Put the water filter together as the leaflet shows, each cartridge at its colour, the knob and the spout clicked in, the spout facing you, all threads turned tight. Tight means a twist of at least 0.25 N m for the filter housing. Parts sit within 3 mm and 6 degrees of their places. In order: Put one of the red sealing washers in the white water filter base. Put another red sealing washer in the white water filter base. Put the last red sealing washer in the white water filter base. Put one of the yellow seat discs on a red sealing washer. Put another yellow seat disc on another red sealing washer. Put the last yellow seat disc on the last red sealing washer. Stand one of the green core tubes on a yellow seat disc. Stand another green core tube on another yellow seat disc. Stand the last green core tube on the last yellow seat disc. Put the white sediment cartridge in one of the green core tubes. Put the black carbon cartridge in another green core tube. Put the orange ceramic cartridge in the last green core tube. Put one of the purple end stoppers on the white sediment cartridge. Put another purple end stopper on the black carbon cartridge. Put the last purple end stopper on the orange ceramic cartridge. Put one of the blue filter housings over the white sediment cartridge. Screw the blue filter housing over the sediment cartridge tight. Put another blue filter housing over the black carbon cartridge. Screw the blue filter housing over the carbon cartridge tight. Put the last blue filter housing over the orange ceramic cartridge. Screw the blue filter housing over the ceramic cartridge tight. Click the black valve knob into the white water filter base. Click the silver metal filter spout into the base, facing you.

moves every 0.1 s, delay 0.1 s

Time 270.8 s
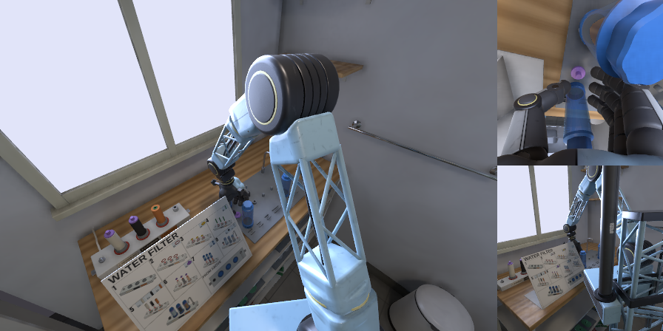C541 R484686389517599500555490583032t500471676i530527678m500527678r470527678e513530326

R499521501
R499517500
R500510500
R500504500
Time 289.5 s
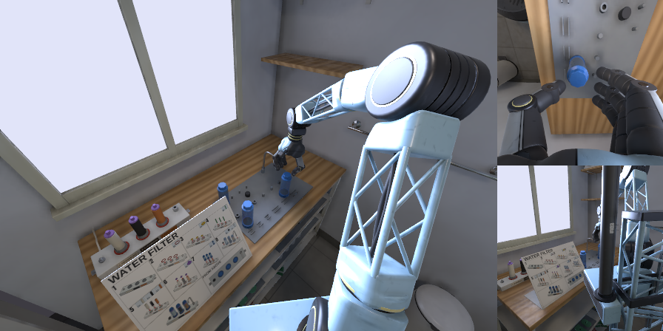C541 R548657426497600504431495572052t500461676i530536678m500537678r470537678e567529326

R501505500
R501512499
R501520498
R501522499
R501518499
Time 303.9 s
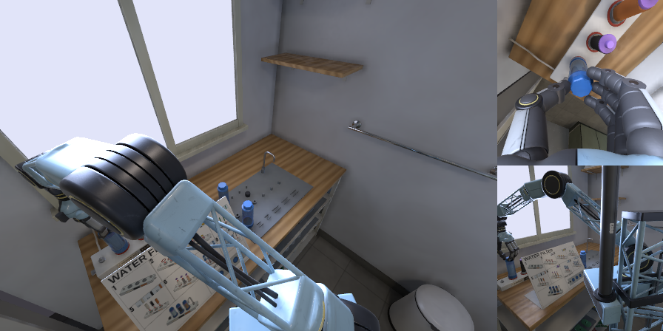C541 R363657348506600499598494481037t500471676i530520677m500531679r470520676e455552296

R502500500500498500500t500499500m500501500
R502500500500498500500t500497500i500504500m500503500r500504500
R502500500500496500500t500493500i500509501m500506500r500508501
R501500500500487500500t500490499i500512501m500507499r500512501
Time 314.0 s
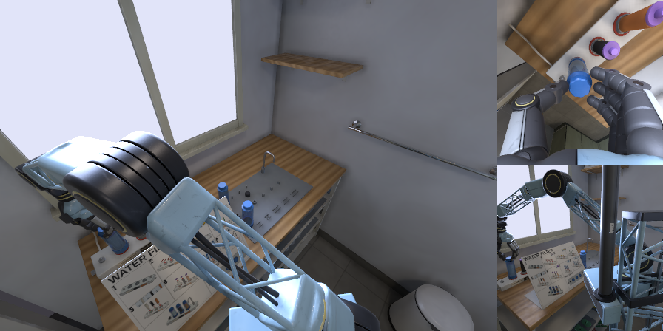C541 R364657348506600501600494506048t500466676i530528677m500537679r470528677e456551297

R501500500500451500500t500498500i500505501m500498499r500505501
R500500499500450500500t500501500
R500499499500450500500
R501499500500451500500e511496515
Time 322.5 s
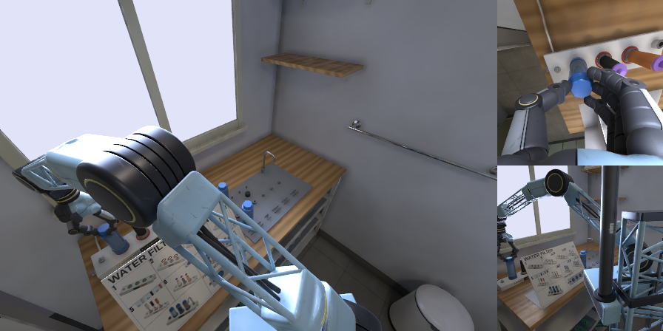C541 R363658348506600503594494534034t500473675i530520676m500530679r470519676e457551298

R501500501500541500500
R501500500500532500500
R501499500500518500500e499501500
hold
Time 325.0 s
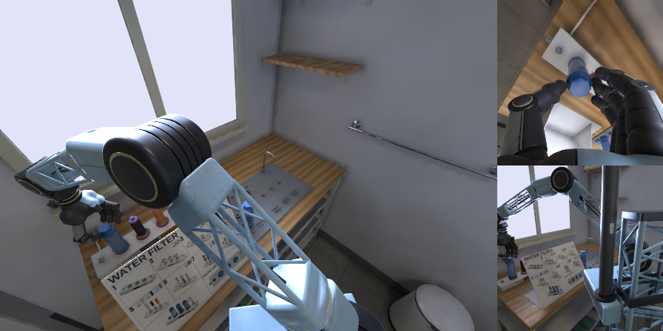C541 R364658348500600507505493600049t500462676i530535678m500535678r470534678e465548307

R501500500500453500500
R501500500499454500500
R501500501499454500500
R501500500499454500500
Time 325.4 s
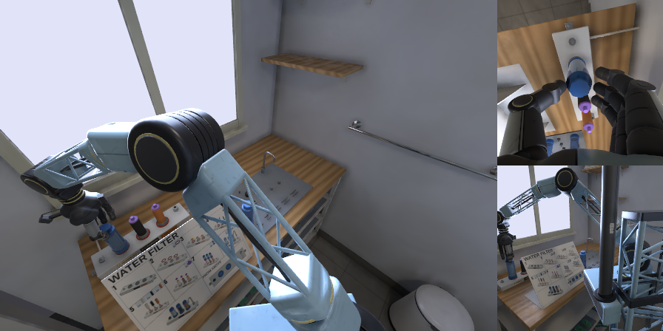C541 R364658348496600506442493581049t500462676i530535678m500535678r470534678e470548314

R500500500500459500500
R500500500500467500500
R500499500500480500500
R501499500
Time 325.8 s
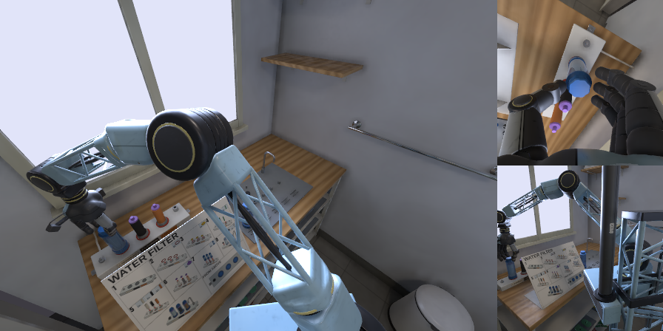C541 R364658348494600503407494537049t500462676i530535678m500535678r470534678e473549321

hold
hold
Rt500501500i500499500m500498500r500499500
R501500499500501500500t500505500i500496500m500495500r500496500
R502500499500502500500t500508500i500492500m500492500r500492500
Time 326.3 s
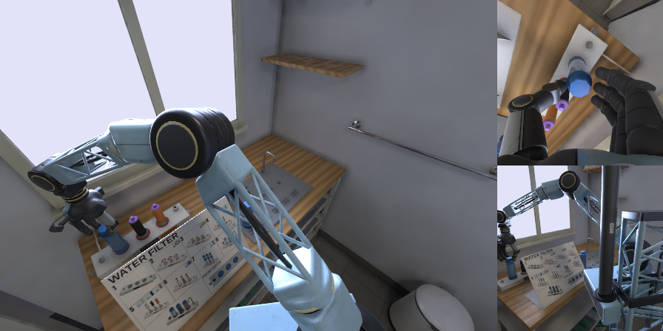C541 R364658348494600502405494530049t500463676i530535678m500535678r470534678e473549322

R502500499t500511500i500490500m500490500r500490500
R502499500500502500500t500511500i500489500m500489500r500489500
R502500499500504500500t500503499i500500499m500498499r500500499
R502500499500513500500t500510496i500499499m500493497r500499499
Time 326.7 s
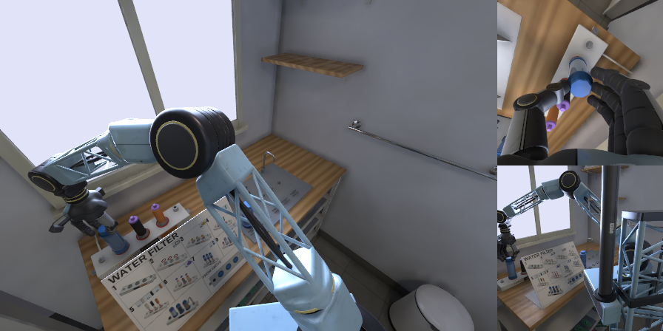C541 R364658347494600503406494533035t500471676i530524678m500530679r470523678e474549321

R502500499500523500500t500518492i500496497m500487495r500496497
R500500498500534500500t500518492i500493497m500485495r500493497e495496488
R500499498500542500500t500520493i500491498m500481495r500491498
R499499499500546500500m500480495
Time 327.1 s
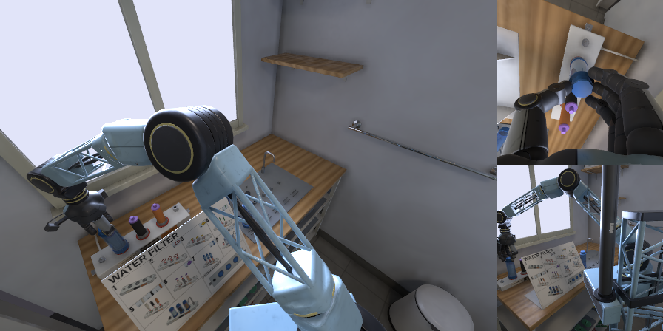C541 R365658347495600504419493559034t500474674i530521675m500532678r470521675e472547318

R498499499500547500500t500518494m500479495
R498499500500548500500i500497500m500477495r500497500
R497499500500548500500t500519493m500476494
R497499500500548500500i500498500r500498500
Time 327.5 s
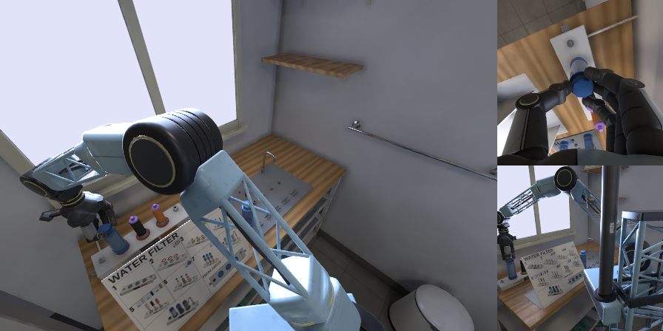C541 R364658346498600506472493596033t500475675i530515675m500532679r470515675e468547310

R498500501500543500500
R498500501500536500500
R499500501500531500500t500520493i500498500m500475494r500498500
R499500501500530500500
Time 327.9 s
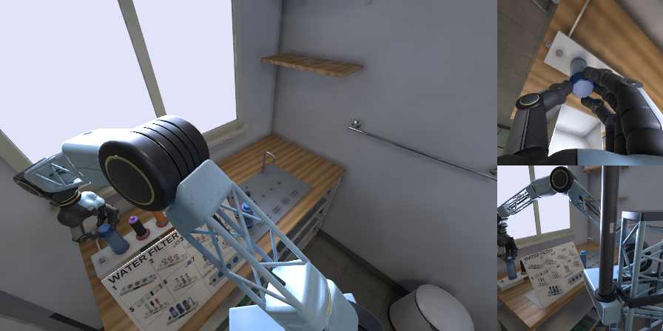C541 R363658346502600506532493595033t500476675i530513675m500532679r470513675e463548304

R499500502500530500500
R499500502500529500500t500520492i500498499m500474492r500499499
R500500502500521500500m500472492r500499500
R501500501500511500500
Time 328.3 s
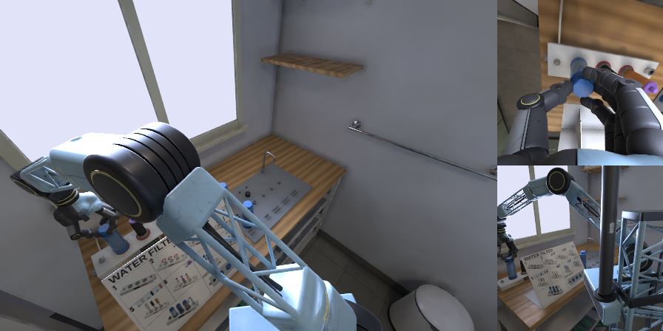C541 R363658347504600506567493574033t500477675i530512674m500533680r470512674e460550301

Rt500520492m500471491r500498499
hold
R502501500t500518493m500474492r500498499
R502500500t500508497m500488497r500499500
Rt500499500m500500501r500501501
R502499500i500501500m500501500
Rr500502500
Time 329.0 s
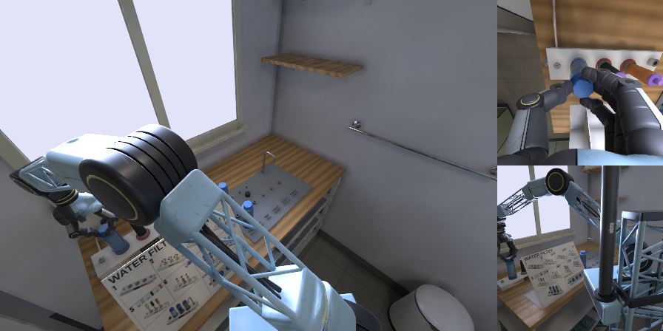C541 R363658347504600505573493568034t500476675i530511674m500533680r470511674e459550300

R501499500t500500499i500502500m500501499r500502500
R501498500t500499499i500503500m500502499r500503500
R502495501t500495500i500509501m500505499r500508501
R504490503500498500500t500489500i500517503m500505499r500517502
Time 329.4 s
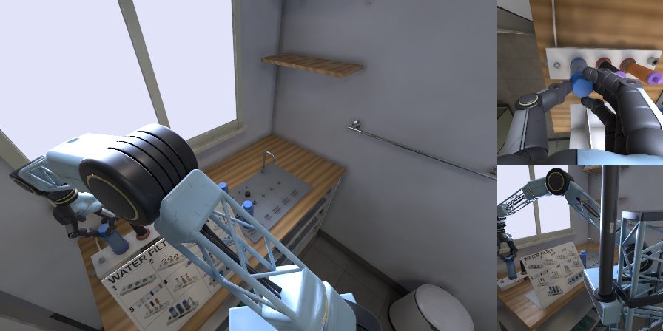C541 R363658347505600505574493567039t500473675i530513674m500535680r470513675e459550300

R510481509499495500500t500484501i500520504m500506499r500520503
R518472515499491500500t500489501i500516503m500503499r500516502
R528465523500487500500t500496500i500510501m500500499r500510501
R536460529500482500500m500498499e536476512
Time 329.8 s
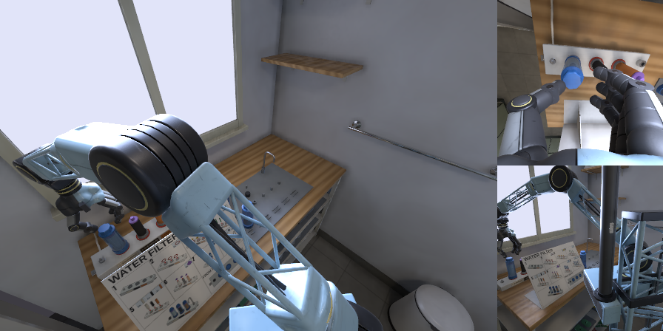C541 R370647353504600505565493575057t500460676i530534678m500540678r470534677e467544302

R543459534500479500500t500501500i500503500m500497499
R547461536499477500500m500497500
R550466534499476500500
R553471533499475500500
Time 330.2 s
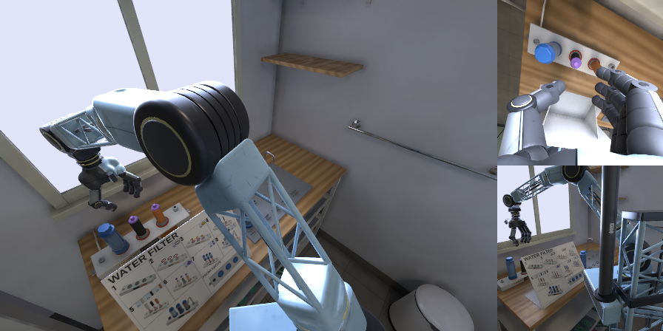C541 R388631366502600506538494592053t500461676i530536678m500537678r470536677e484533306

R558478531500474499500
R561483530500472499500
R563489526499471499500
R565494524499471499500
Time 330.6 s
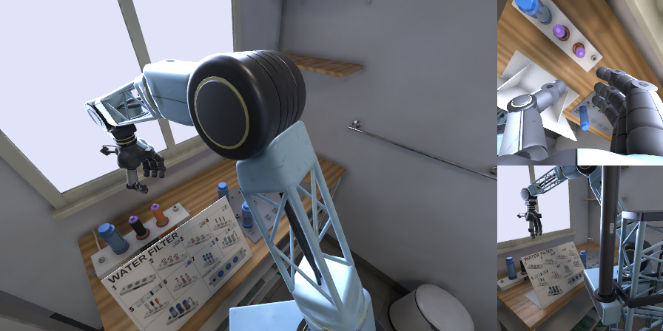C540 R409625377500600506506494600053t500461676i530536678m500537678r470536677e497526307

R567498520500471500500
R568500516500470500500
R569503512499470499500
R568507509499471499500
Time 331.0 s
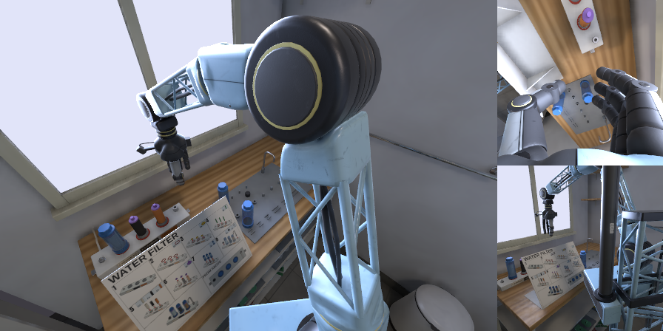C541 R436624384497600506465494593052t500461676i530536678m500537678r470536677e514519304

R567513504499472499500
R566518501500473499500
R564525498500474499500
R561531495500475499500
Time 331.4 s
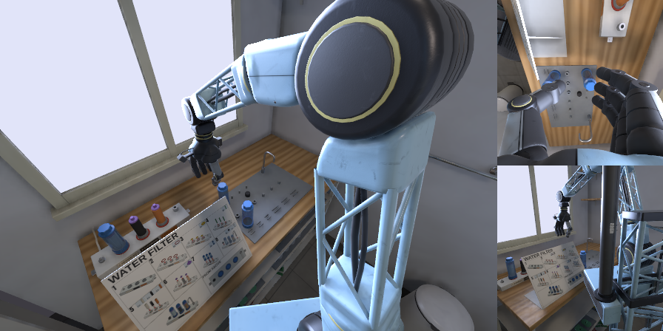C541 R464630385496600504431494573052t500461676i530536678m500537678r470536677e527515298

R559536493500476499500
R556539491500478499500
R549539491499481499500
R540536492499484499500
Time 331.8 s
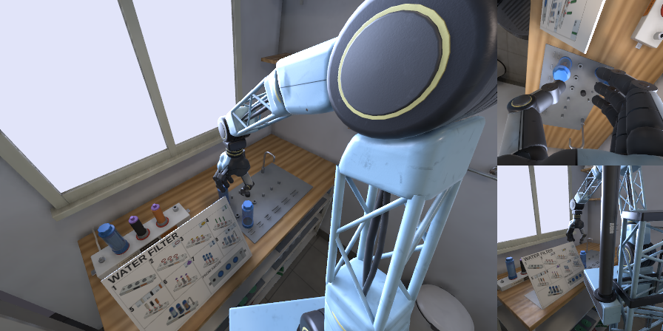C541 R487645381496600503412495547052t500461676i530536678m500537678r470536677e535513294

R528529494500489499500
R517521496500494500500
R508511498500497500500
hold
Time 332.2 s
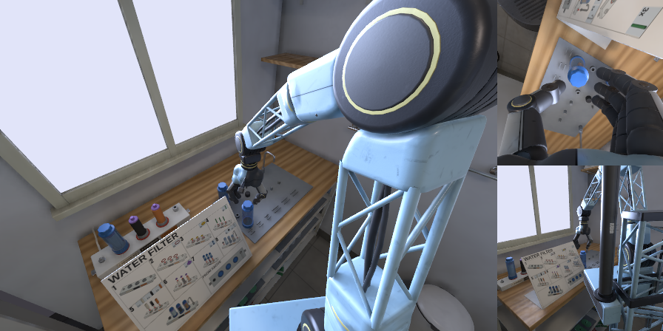C541 R497656379495600501406495534052t500461676i530536678m500537678r470536677e537513297

hold
hold
R500505500
R500512501
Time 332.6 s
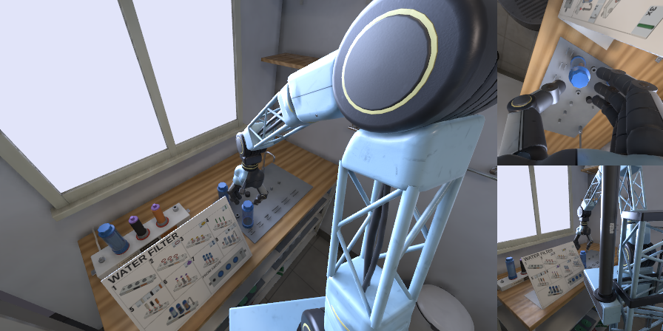C541 R498657379496600501406495533052t500461676i530536678m500537678r470536677e537514297

R499520501
R499522501
R500518500
R500511500
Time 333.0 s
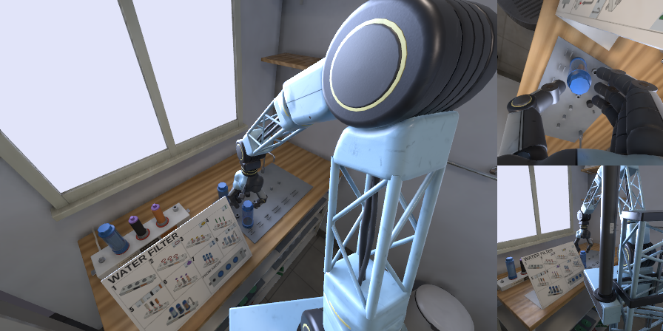C541 R497664379496600501406496533052t500461676i530536678m500537678r470536677e536515302

hold
R500501500
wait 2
Rt500503500i500497500m500497500r500498500
Rt500507500i500494500m500493500r500494500
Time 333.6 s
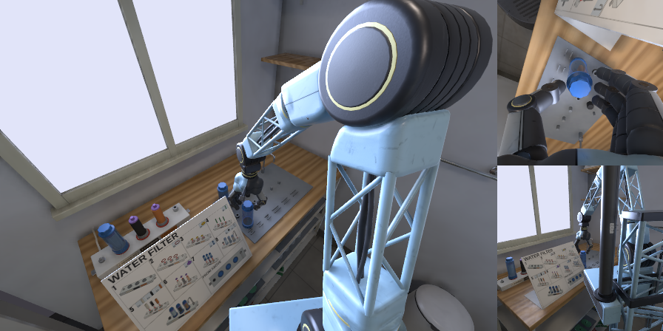C541 R497666379496600501406495533052t500461676i530536678m500537678r470536677e536516305

Rt500510500i500491500m500490500r500491500
Rt500512500i500489500m500489500r500489500
Rt500511500i500489500m500489500r500489500
Rt500501499i500501500m500499499r500502500
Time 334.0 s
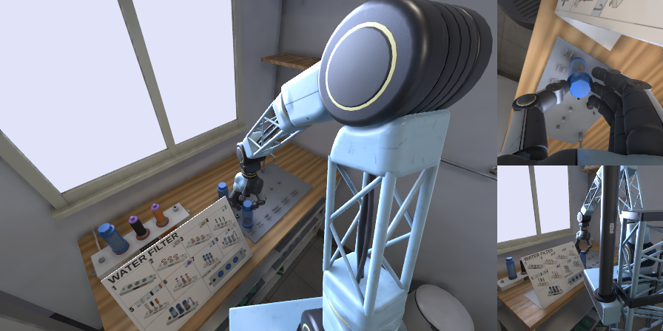C541 R497666379496600501406495533035t500470676i530525678m500529679r470525678e536516304

Rt500504498i500502500m500497498r500503500
Rt500509496i500502499m500494497r500502499
R500499500i500499499
R500496500t500510497i500496499m500491498r500495499
